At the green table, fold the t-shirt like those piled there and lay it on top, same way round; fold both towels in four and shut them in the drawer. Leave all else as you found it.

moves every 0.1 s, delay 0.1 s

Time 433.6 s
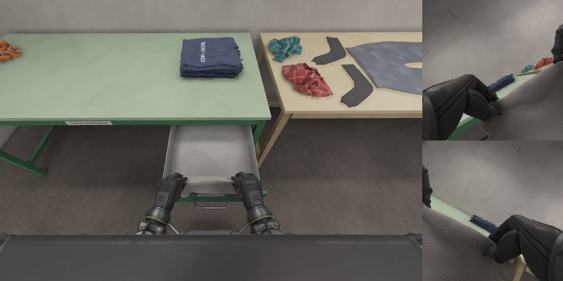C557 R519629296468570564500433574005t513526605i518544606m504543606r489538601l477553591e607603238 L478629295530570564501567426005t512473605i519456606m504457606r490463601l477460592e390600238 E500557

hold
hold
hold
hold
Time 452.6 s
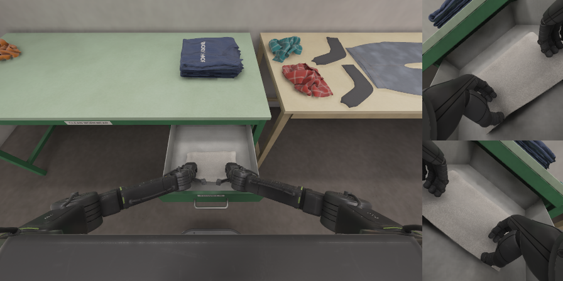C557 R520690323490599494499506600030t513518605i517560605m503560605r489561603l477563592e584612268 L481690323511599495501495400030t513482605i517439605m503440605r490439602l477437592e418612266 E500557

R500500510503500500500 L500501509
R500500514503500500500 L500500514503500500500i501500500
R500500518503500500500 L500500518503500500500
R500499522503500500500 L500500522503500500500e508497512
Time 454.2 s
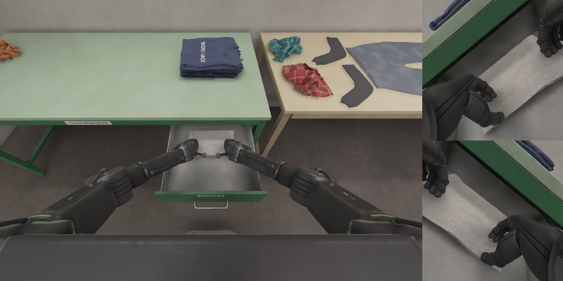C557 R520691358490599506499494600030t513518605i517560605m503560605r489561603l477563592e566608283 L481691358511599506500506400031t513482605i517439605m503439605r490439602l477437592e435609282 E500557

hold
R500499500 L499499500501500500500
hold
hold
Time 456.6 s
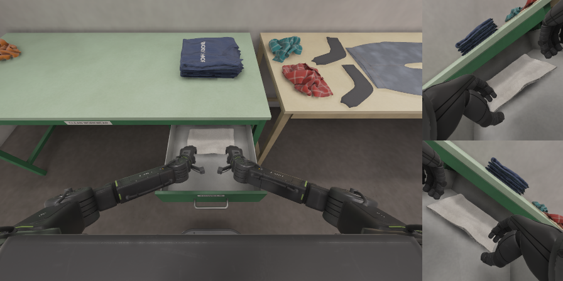C557 R520675339486597520500479598030t513518605i517560605m503560605r489561603l477563592e586610270 L481675339514597520500521402031t513482605i517439605m503439606r490439602l477437592e415610268 E500557

hold
hold
R502481500499498501500 L499484500499500499500
R504464501497496503500 L497468500498500499500
R508451502496494504500 L495456500497500498500
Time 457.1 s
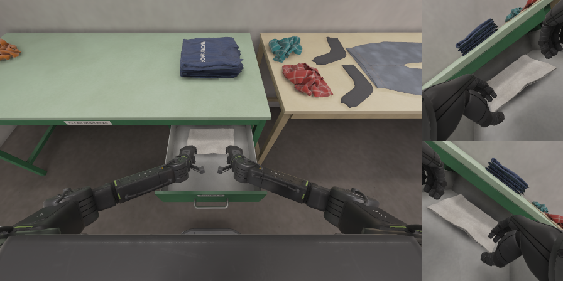C557 R520673339486597520499480598030t513518605i517560605m503560605r489561603l477563592e587610270 L480673339514597520500520402031t513482605i517439605m503439606r490439602l477437592e415610269 E500557

R511449502496494504500e531471511 L494453499496500498500
R513455502496494504500 L493456499495500498500
R515465503496493504500 L493459500495501498500
R518477504494492503500 L492463500495501499500e483481510
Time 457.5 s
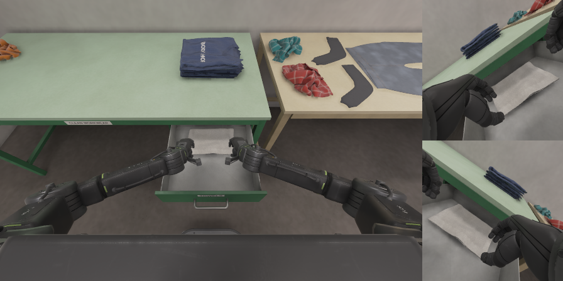C557 R523658340480597514493484598030t513518605i517560605m503560605r489561603l477563592e596602272 L479659339516597516501516401031t513482605i517439605m503439606r490439602l477437592e409605270 E500557

R522485506493491502500 L491466500496501499500e485482510
R526491507493490502500 L491469499496500500500e486482509
R531493509493489502500 L490471500496500500500
R536495510493489502500 L489472500496500500500
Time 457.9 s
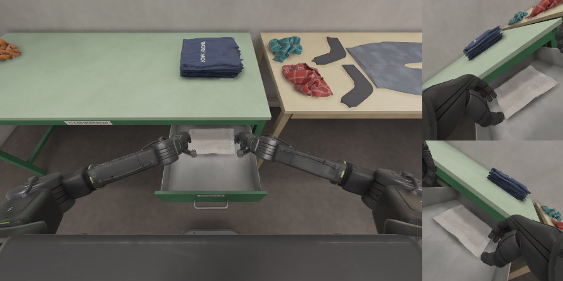C557 R530653342477597505484491598030t513518605i517560605m503560605r489561603l477563592e603594275 L476649339517598511501511401031t513482605i517439605m503439606r490439602l477437592e403599273 E500557

R541495512492489501500 L488474499496500500500
R546496513492490501500 L487475500496500500500
R550496515492490501500 L486477499495500500500
R555496516493490502500 L485479500495500500500
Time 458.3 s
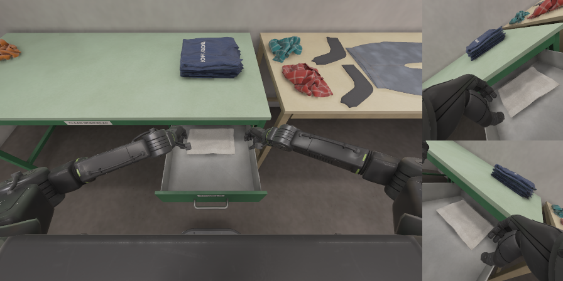C557 R543653345476597494472499596030t513518605i517560605m503560605r489561603l477563592e609584277 L472641339517598507501507400031t513482605i517439605m503439606r490439602l477437592e399594274 E500557

R559496518493490502500 L485482500496500500500
R563496520493490502500 L484485500496500500500
R562496520494491502500 L485488499496500500500
R545496514496493502500 L488492499
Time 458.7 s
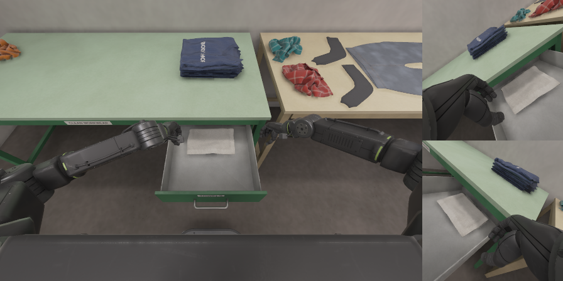C557 R561652351476596483462507592030t513518605i517560605m503560605r489561603l477563592e613574279 L467635339517598502501502400031t513482605i517439605m503439606r490439602l477437592e396590274 E500557

hold
R509498502
hold
hold
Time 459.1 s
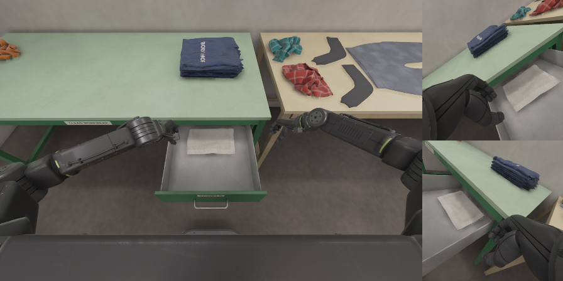C557 R570651354475595479458509590030t513518605i517560605m503560605r489561603l477563592e612575279 L465634339517598500501500400031t513482605i517439605m503439606r490439602l477437592e394588274 E500557

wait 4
R499499498
hold
hold
hold
R486498491503505501500t500498500i500503501m500503501r500503500l500503500 L502505496503500498500t500502500i500497500m500498500r500497500l500497500
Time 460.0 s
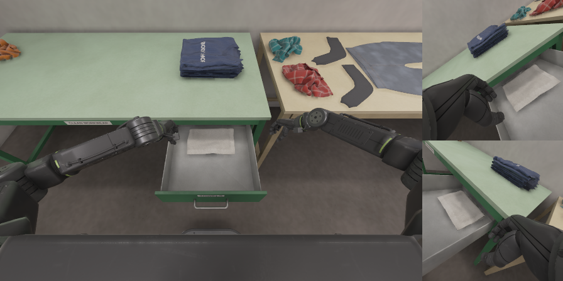C557 R570651354476595480457509590030t513518605i517560605m503560605r489561603l477563592e612575279 L465634339517598500501500400031t513482605i517439605m503439606r490439602l477437592e394588274 E500557

R473497483507509502500t500492500i500509501m500509501r500509500l500509500 L505511494506501495500t500508500i500492500m500492500r500492500l500492500
R462495475510513504500t500487500i500514500m500514500r500512500l500513500 L507516491508501493500t500513500i500487500m500487500r500487500l500489500
R456494470511514506500t500483500i500517500m500517500r500515500l500514498 L508517489509501492500t500517500i500484500m500483500r500485500l500487499
R452493469512514507500r500513499l500509497 L509518489509501492500t500513500i500487500r500487500l500491498
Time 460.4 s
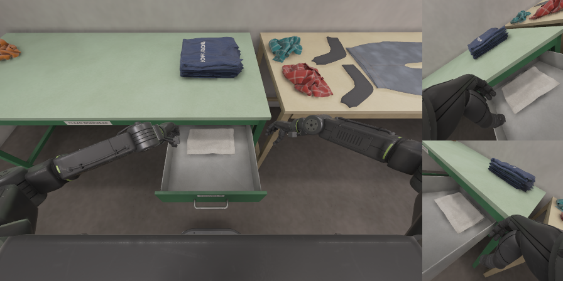C557 R564651350474596487465503593044t513511605i518568606m503568606r489568603l477572592e615573276 L466636338521598505500505400044t512489605i517432606m503432606r490432602l477430592e393589271 E500557

R451493469513514508500l500505498 L509518489509501492500
R453492472513515507500 L509519490510501493500l500496499
R455491473514516507500r500501500 L509519490510501493500
R457492474514517506500 L509519490510501492500
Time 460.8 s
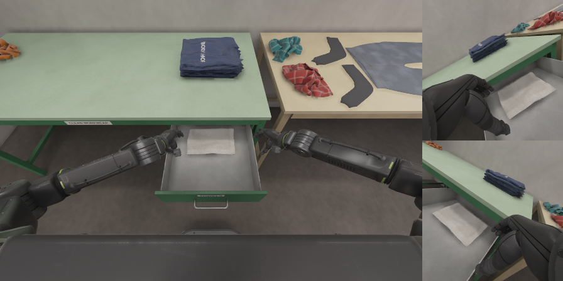C557 R549650341467594502479490597069t513499605i518580606m503580606r489581602l477580590e616580267 L470642336529595514500515401070t512502605i517419606m503420606r490419602l477420590e393594265 E500557

R460493475513517506500 L508518490509501492500e504514482
R472494482510513504500 L506513492507501494500
R484496490506508503500
hold
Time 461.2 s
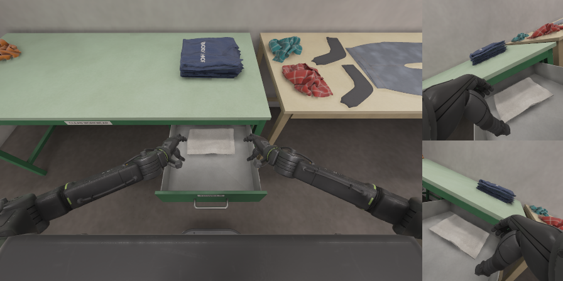C557 R536648334463591520496476597069t513498605i518580606m503580606r489581602l477580590e612595258 L472648334536590523501524403070t512502605i517419606m503420606r490419602l477420590e395599260 E500557

hold
R500500499
hold
B501500500
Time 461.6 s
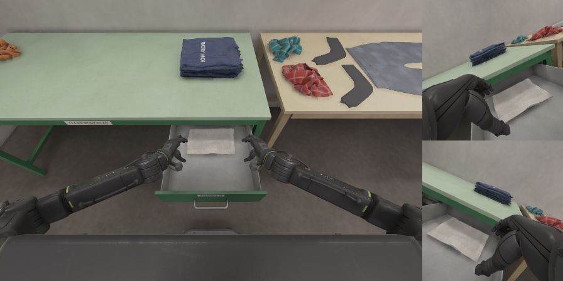C557 R535647333462590524499474597069t513498605i518580606m503580606r489581602l477580590e610597256 L473648333538589524501526403070t512502605i517419606m503420606r490419602l477420590e395599259 E500557

B509500500
B521501500
B531501499
B532501499
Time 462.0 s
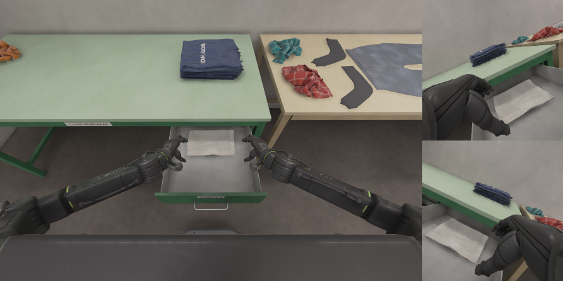C557 R535647334462589524499473596069t513498605i518580606m503580606r489581602l477580590e610597258 L473648334538589525501526404070t512502605i517419606m503420606r490419602l477420590e395599261 E500557

B524500499
hold
hold
hold
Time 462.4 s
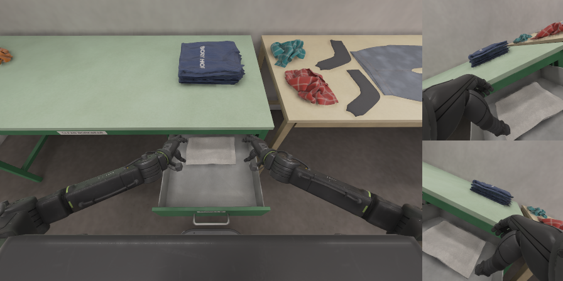C558 R535648332462590523499475597069t513498605i518580606m503580606r489581602l477580590e611597252 L473649332538590523501525403070t512502605i517419606m503420606r490419602l477420590e395599256 E500557

hold
hold
hold
hold
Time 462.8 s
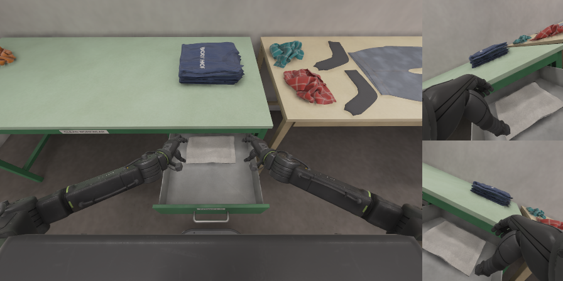C557 R535647334462589524499474597069t513498605i518580606m503580606r489581602l477580590e610597256 L473648334538589524501526403070t512502605i517419606m503420606r490419602l477420590e395599260 E500557

hold
hold
hold
hold
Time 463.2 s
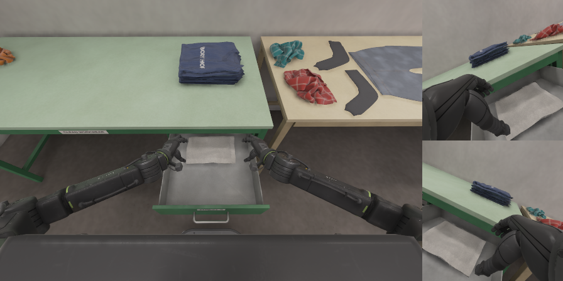C557 R535647333462589524499474597069t513498605i518580606m503580606r489581602l477580590e610597256 L473648333538589524501526403070t512502605i517419606m503420606r490419602l477420590e395599259 E500557

R485513504502500500500 L511513504502500500500
R470527509504500500500 L521525508504500500500
R458537512506500500500 L529535511506500500500
R456540513507500500500 L531539512507500500500
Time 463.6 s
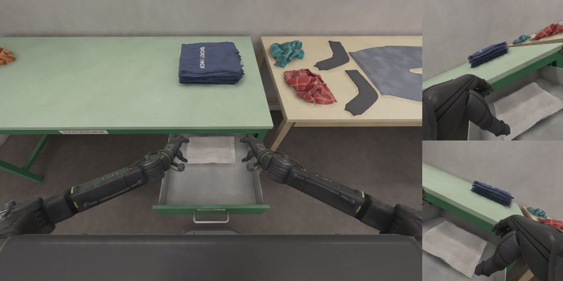C557 R532650335462589525499473596069t513498605i518580606m503580606r489581602l477580590e607601256 L475651335538589526501527404070t512502605i517419606m503420606r490419602l477420590e398602259 E500557

R457540512507500500500 L530539512507499500500
R460539511508500500500e447533498 L528537510507499500500e543528496
R465538510508500500500 L524535509508499500500e541524495
R470536509508500500500 L520534508508500500500e540521494
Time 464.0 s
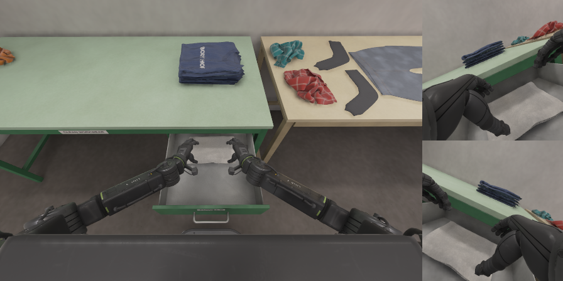C557 R518663339462587531499466594069t513498605i518580606m503580606r489581602l477580590e591613256 L485663339538587532501534406070t512502605i517419606m503420606r490419602l477420590e411612258 E500557

R478534508507500500500 L515532507507500500500
R484532506507500500500 L511531506507500501500
R491530504 L507529504
R495529502503500499500 L503528503504500501500
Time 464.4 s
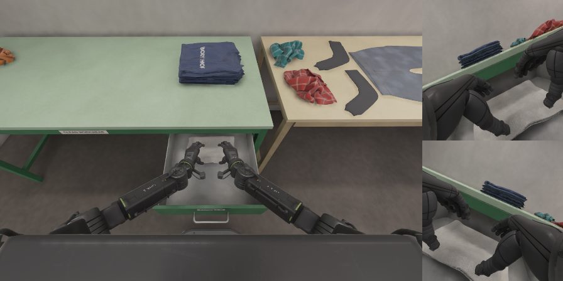C557 R510674343462584539499458591069t513498605i518580606m503580606r489581602l477580590e576620253 L490674342538584539501542409070t512502605i517419606m503420606r490419602l477420590e423618256 E500557

R498527502502500499500e471507496 L501526503
R499526502e478504503 L501525502502500500500
R499524502502500500500e485501509 L501524502
R500522502 L500522502
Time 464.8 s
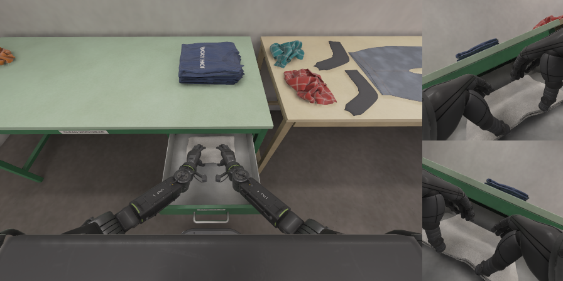C557 R509682344462583541499455589069t513498605i518580606m503580606r489581602l477580590e566623251 L491682344537583542501545411070t512502605i517419606m503420606r490419602l477420590e432621255 E500557

R500520501 L500520502501500500500
R500517501502500500500 L500518501502500500500
R500512500 L500512500
hold
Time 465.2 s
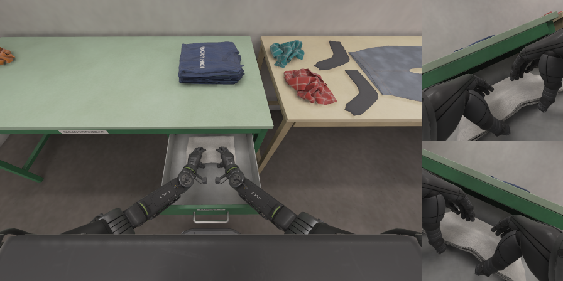C557 R509689344462582542499454589069t513498605i518580606m503580606r489581602l477580590e563623256 L491689344537582543501546411070t512502605i517419606m503420606r490419602l477420590e436622257 E500557

hold
Rt500499500
L500501500
Lt500502500
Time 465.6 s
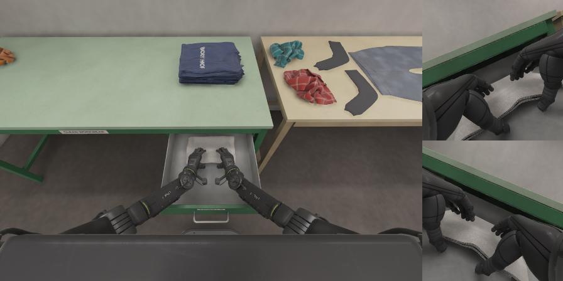C557 R509690345462582543499453588068t513499605i518580606m503580606r489581602l477580590e563622258 L491690345537582544501547412068t513500605i517419606m503420606r490419602l477420590e437621259 E500557

Rt499498499
R500500501 L500501501t499503499
R500500503t499497499 L500501503
R500500507 L500501507
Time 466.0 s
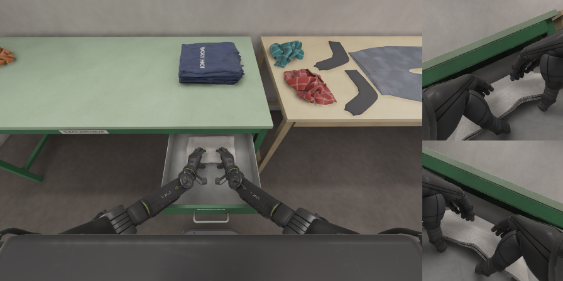C557 R509691345462582543499453588069t513499604i518580606m503580606r489581602l477580590e563622259 L491690345537582543501547412069t514501605i517419606m503420606r490419602l477420590e437621259 E500557

R500500509 L501501509
R500501511 L501501511t497501500
R500501511t498500500 L500501511
R500500512t497501500 L500501511
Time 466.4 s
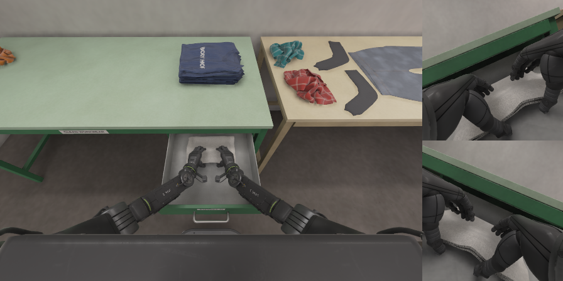C557 R509690348462582543499453588071t515496604i518580606m503580606r489581602l477580590e562622261 L491690348537582543501546411073t515505604i517419606m503420606r490419602l477420590e438621262 E500557

R500500511 L500501512t495498500
R500500512t496501501 L500501511t494497501
R500500512t496501501 L500501512
R500501511 L500501511t493496500
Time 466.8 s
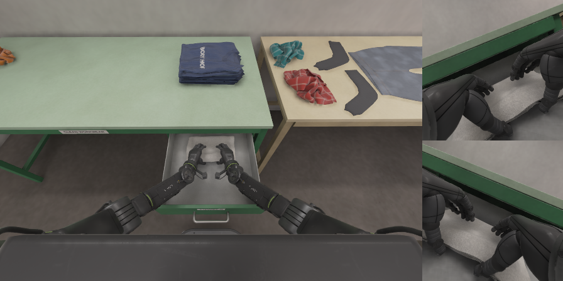C557 R509690352462582543499453588071t514496604i518580606m503580606r489581602l477580590e561620265 L491690351538582543501546411073t515505604i517419606m503420606r490419602l477420590e439620265 E500557

R500501511t496502500 L500501511
R500501511t496503500 L499501511t493495500
R500501508t495503500 L499501508t494498500
hold
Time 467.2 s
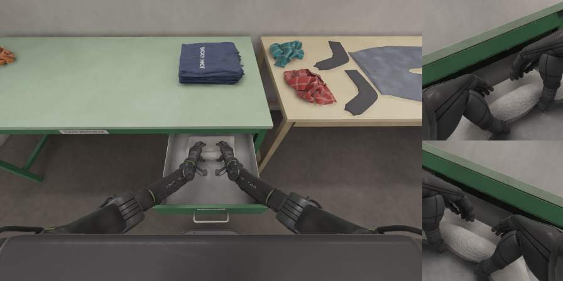C557 R509690355462582543499453588070t514498605i518580606m503580606r489581602l477580590e559619268 L491690355537582543501546411069t513501605i517419606m503420606r490419602l477420590e441619268 E500557

Rt495502499 Lt495500499
hold
hold
hold
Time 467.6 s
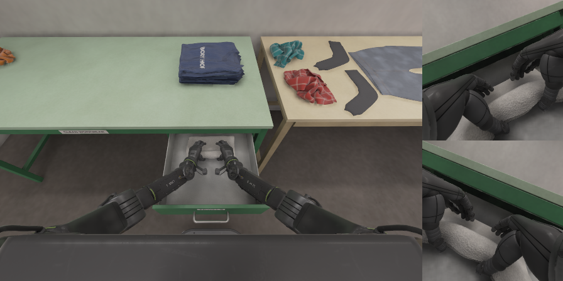C557 R509690356462582543499453588068t511500604i518580606m503580606r489581602l477580590e558618270 L491690355537582543501546411068t512500604i517419606m503420606r490419602l477420590e442618269 E500557

R503500499500501498500t497499500 L497500499500499502500t495501500
R506500500500502496500t498498500 L494500499500498504500
R508500500499503495500 L491500500500497505500t496502500
R509500500499503494500t498497500 L490500499500497506500t496503499
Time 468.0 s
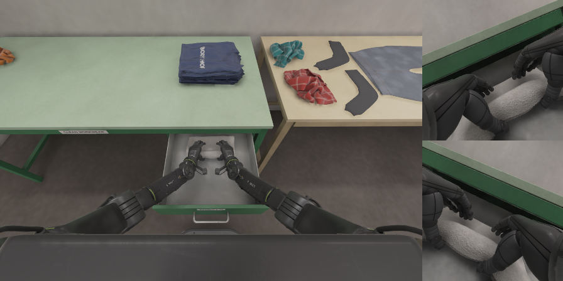C557 R510691356464583543499453588067t512501605i518580606m503580606r489581602l477580590e558619269 L490691355535583543501546411067t512499605i517419606m503420606r490419602l477420590e442618269 E500557

R509500499499503494500t498496499 L489500500500497506500t496504499
R510500499499503494500 L489500499499497506500t496505499
R510499499499503494500 L489500500499497506500t496505499
R510499500500503494500t497496499 L489500500499498506500t496506499
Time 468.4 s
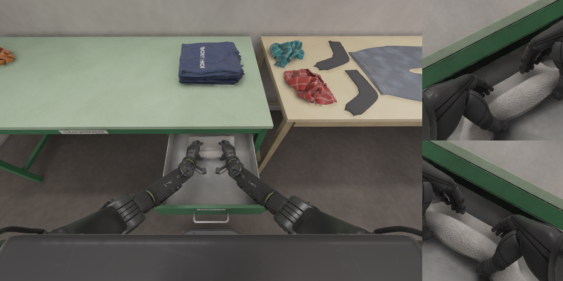C557 R513691356471585543499455589068t513500604i518580606m503580606r489581602l477580590e558620265 L486691356529585544501545411068t512499605i517419606m503420606r490419602l477420590e442619266 E500557

R509499500500503494500 L489500499499498506500
R509499500500503494500t498497500 L488500499499497506500
R510500500499503494500 L488500499500497506500
R510500500499502494500 L489500500500497506500t496505498
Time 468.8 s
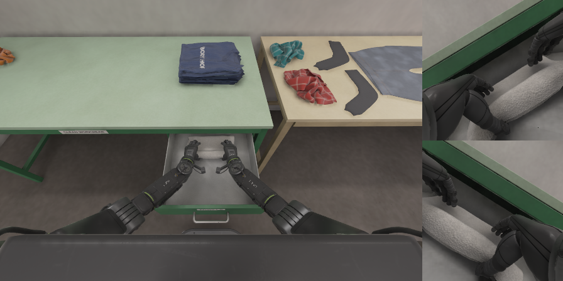C557 R516691356478587543499455589070t512498604i518580606m503580606r489581602l477580590e557621263 L483691356522587543501544410070t512502605i517419606m503420606r490419602l477420590e441620264 E500557

Rt499498500
L495500499500499503500
hold
Rt497498499 Lt497503499
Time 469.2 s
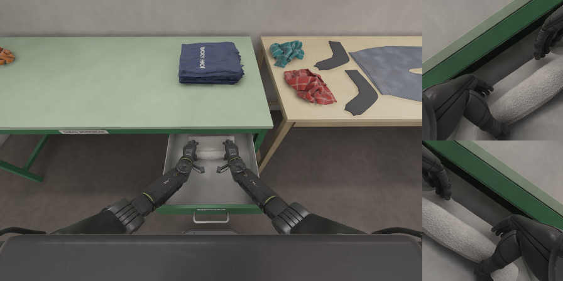C557 R518691356482589543499456590070t514498605i518580606m503580606r489581602l477580590e556622262 L481691356518589543501544410071t512503604i517419606m503420606r490419602l477420590e441621263 E500557

hold
hold
Rt497498499 Lt498502500
Rt499503500i500497500m500496500r500495500l500495502 Lt501494501i500504500m500504500r500505500l500505502
R500501497500501500500t500505500 L500501498t501493501
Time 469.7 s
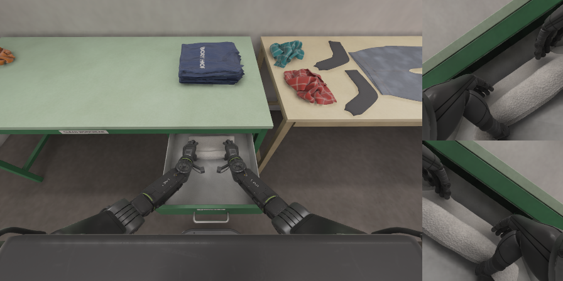C557 R518691356482589542498457590070t512498604i518580606m503580606r489581602l477580590e556622262 L481691356517589543501544410071t511503604i517419606m503420606r490419602l477420590e441621263 E500557

R500501496t501505500m500496499r500495500l500495502 L500502496499500500500m500504500l500505502
R500502495499500500500t501505500i500498499m500495499r500495500l500495501 L500502496t501495500i500503500m500504500r500505500l500505501
R500501495t501505500i500498499m500495500r500495500l500495500 L500502495498500500500t501496500i500504500m500505500r500505500l500505500
R500501495499500500500t500505500i500497499m500495500r500495500 L500502495t501496500m500505500r500505500
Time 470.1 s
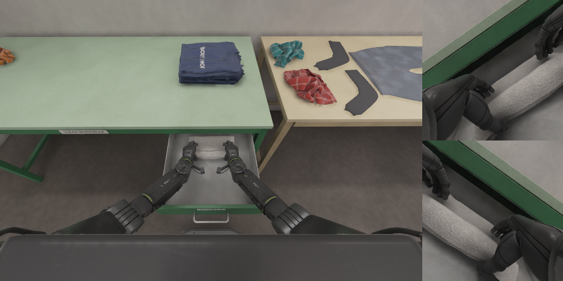C557 R518691355482589541499458591059t512504604i517576605m503574605r489574602l477573592e556622261 L480691355517589542501543410058t512496605i517424606m503425606r490425602l477428592e441621262 E500557

R500501495t500506500i500495500m500495500r500495500l500497500 L500501495t501496500i500503500m500505500r500505500l499503499
R500500495499500500500t500505500i500494500m500495500r500495500l500495500 L500501496499500500500t501496500i500504500m500505500r500505500l499504500
R500500496499500500500t500505500i500494500m500495500r500495500 L500500496499500500500t500496500m500505500r500505500l500505500
R500499496t500505500i500494500m500495500r500495500l500496500 L500499496t500496500i501504500m500506500r500505500l500506500
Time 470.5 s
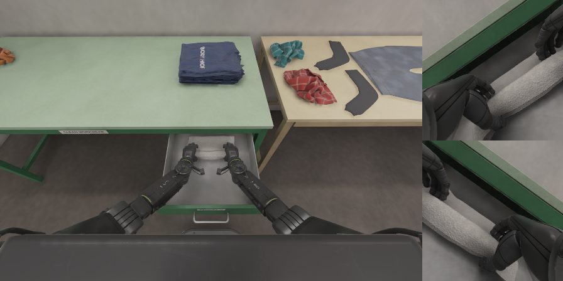C557 R518692354483590540499459591047t512510604i517570605m503568605r489568602l477567592e556622259 L480692353517590541501541409048t513490604i517429606m503432606r490432602l477432592e441621261 E500557

R500498496t500504500i500495500m500495500r500495500l500496500 L500499496t500496500i501504500m500506500r500505500l500505500
R500498496t500504500i500495500m500495500r500495500l500495500 L500499495t500496500i500504500m500506500r500505500l500505500
R501498496t500504500i500495500m500495500r500495500 Lt500496500i500505500m500506500r500505500l500505500
R501498496t500504500i500496500m500495500r500495500l500495500 L500498496t500496500i500505500m500506500r500505500l500505500
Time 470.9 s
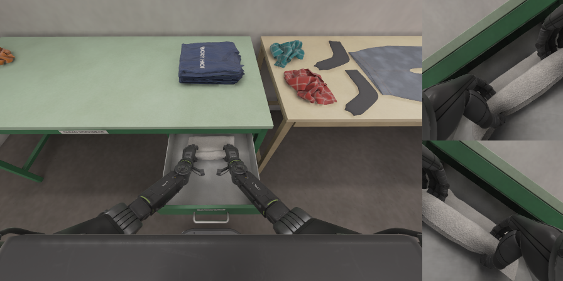C557 R518692353483590540499459591036t512514604i517564605m503562605r489562602l477562592e557622258 L481692352517590540501541409038t513486605i518433606m503438606r490438602l477439592e440621260 E500557

R500498496t500504500i500496500m500495500r500495500l500495500 L500498497t500496500i500506500m500507499r500505500l500505500
R500498496t500504500i500496500m500495500r500495500l500495500 L500498496t500495500i500506500m500507499r500505500l500505500
Rt500504500i500496500m500495500r500495500l500495500 L500498496t500495500i500506500m500506499r500505500l500505500
R500498497t500504500i500496500m500495500r500495500l500494500e505499500 L500498496t500495500i500506500m500506500r500505500l500505500
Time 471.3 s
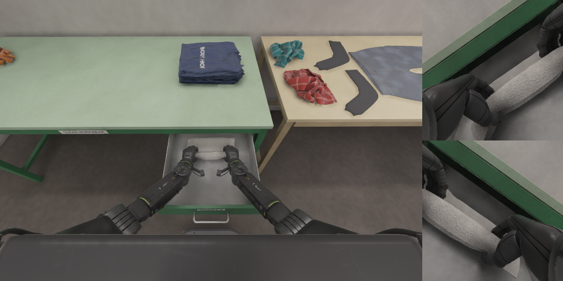C557 R518692352483590540499459591026t512519604i517559605m503556605r489556602l476556592e558623257 L480692351517590540501541409027t513482605i518441606m503445606r490444602l477445592e439622259 E500557

R500498497t500505500i500496500m500495500r500495500l501494500 L500498496t500494500i500506500m500506500r500505500l500505500
R500497496t500505500i500496500m500495500r500495500l501494500 L500498496t500494500i500506500m500506500r500505500l500505500
R500497496t500505500i500496500m500494500r500495500l500494500 L500497496t500493500i500507500m500507499r500505500l500505500
R500497496t500506500i500496500m500494499r500494500l500494500 Lt500492499i500507499m500508498r500506500l500505500
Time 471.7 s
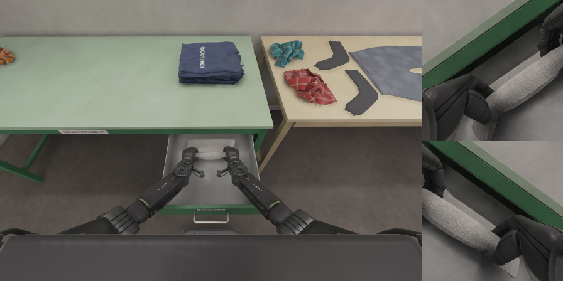C557 R518691351483590540499459591019t513522605i517555605m503552606r489551602l477549592e559623257 L480691350517590540501541409018t513479605i518447606m503449607r490450602l477451592e438622258 E500557

R501497497t500507500i500495500m500493499r500494500l500494500 L500497497t500493499i500508499m500508498r500506500l500505500
R500497497t500508499i500495500m500493499r500494500l500494500 L500497497t500496499i500508499m500503498r500506499l500505500
Rt500503499i500494500m500493499r500493499 L500497497r500506499l500505500
R500497497i500493500m501492499r500493499 L500497498i500508499r500506499
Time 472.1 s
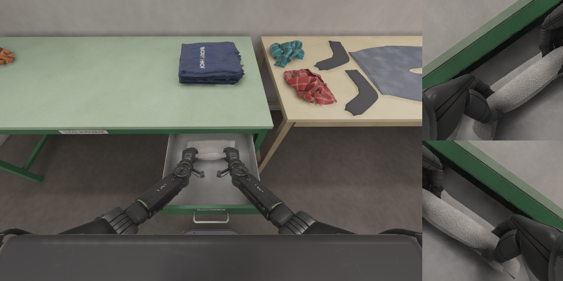C557 R518690350482590540499459591014t513523606i517551606m503548607r489545603l476542592e560623256 L481690350517590540501541409015t513479606i518452606m503452606r490456603l477457592e438622257 E500557

Ri500492499m501497498 L500497498t500489498i499506498m500503499l500501500
R500497498i500492499r501496499 L500496498t502474491i498513494m501507497r500503499
R500497498i500492498 Lt504460482i498520490m501511495
R500496498t500512498i500494498m500496499 L500496498t505458477i498523487m501512494r500503499
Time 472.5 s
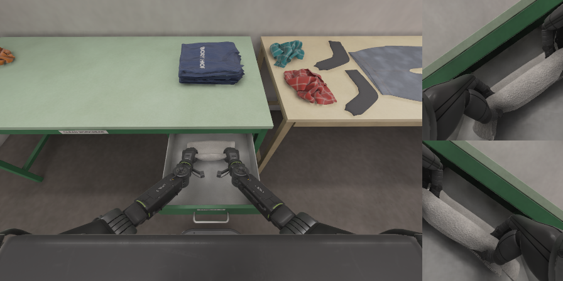C557 R518689350483590540499459591014t513520606i518547607m504546606r489540603l476540592e561623255 L481689349517590540501541409010t513476605i517454606m503453605r489458603l477459592e437622257 E500557

Rt501527491i499487494m500493497 Lt506460478i499523488
Rt504539482i498480490m500489495 Lr502507497
Rt505542477i497477488m501488493 Li498524488m500512494l500501500
Rt504540478
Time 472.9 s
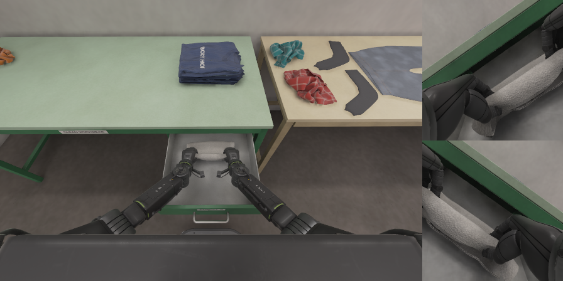C557 R518689349483590540499459591007t514525605i518545606m502544605r489540603l476540592e562623255 L481689349517590540501541409007t513473604i518454606m504453605r489459603l477459592e436622256 E500557

R501499499t504540478i498477488m503489494 Lt505461478m501513494
Ri497476488m503488494 Li498525487
Rt504540478
R500498498t504540478m502487494 L500498497
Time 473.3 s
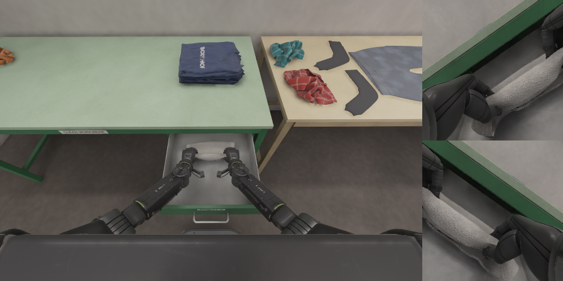C557 R518689349483590540499459591006t514526605i518545606m503544605r489540603l476540592e562623255 L481689349517590540501541409007t513473604i518454606m501455605r490460602l477460592e436622256 E500557

R500495494i497476487 L500495494499500500500
R500492490499500500500t504541477 L500492490
R500490487m501487493 L500490488498500500500
R500489486498500501500i497476487 L500489486
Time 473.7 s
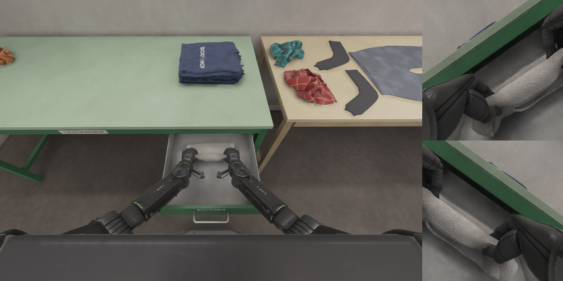C557 R518687347483590540499459591006t515525605i518544606m503543606r489540603l476540592e563623253 L481687347517590540501540408006t513473604i518454606m502455605r490460602l477460592e435622255 E500557

R500489486 L500488487
R500488487498500500500 L500488487498500500500t506460478
R500487488498500500500 L500487487
R500486488498500500500 L500486488498500500500i498526487m503512494
